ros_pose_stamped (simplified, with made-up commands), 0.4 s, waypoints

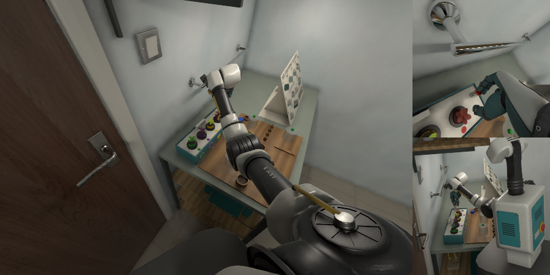R 650 -437 135, -4 3 -100, 87 -50 -5, 34, tips 14 22 125, 23 70 125, 7 71 126, -10 40 66, -22 39 60. Base. Head -28 45. Camera 89 -42 623, 59 -33 -74, -47 -88 2
pose: {position: {x: 0.6498, y: -0.4371, z: 0.1349}, orientation: {x: -0.865, y: -0.502, z: 0.012, w: 0.022}}
gripper: {position: 0.0336}
thumb: {thumb_x: 0.0145, thumb_y: 0.0221, thumb_z: 0.1248}
index: {index_x: 0.0234, index_y: 0.0703, index_z: 0.1249}
middle: {middle_x: 0.0067, middle_y: 0.0711, middle_z: 0.1256}
ring: {ring_x: -0.0100, ring_y: 0.0401, ring_z: 0.0657}
little: {little_x: -0.0216, little_y: 0.0391, little_z: 0.0596}
base: {forward: 0.0000, left: 0.0000, turn_left: 0.000}
head: {pan: -0.489, tilt: 0.786}

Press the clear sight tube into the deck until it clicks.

pose: {position: {x: 0.6490, y: -0.4361, z: 0.1146}, orientation: {x: -0.865, y: -0.502, z: 0.012, w: 0.022}}
gripper: {position: 0.0338}
thumb: {thumb_x: 0.0146, thumb_y: 0.0221, thumb_z: 0.1246}
index: {index_x: 0.0234, index_y: 0.0709, index_z: 0.1249}
middle: {middle_x: 0.0067, middle_y: 0.0710, middle_z: 0.1257}
ring: {ring_x: -0.0100, ring_y: 0.0401, ring_z: 0.0651}
little: {little_x: -0.0214, little_y: 0.0391, little_z: 0.0596}
base: {forward: -0.0001, left: 0.0000, turn_left: 0.000}
